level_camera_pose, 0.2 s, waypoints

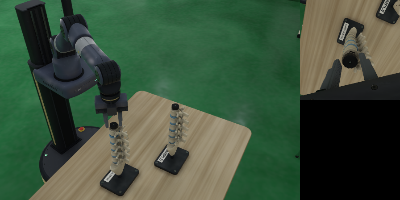R -137 752 787, 0 100 0, 99 0 14, 38. Base. Camera 1089, 0 63 77, 100 0 0
R466688447500600500599500514038 B500500500

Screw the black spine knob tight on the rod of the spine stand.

R466688447500600500582500557038
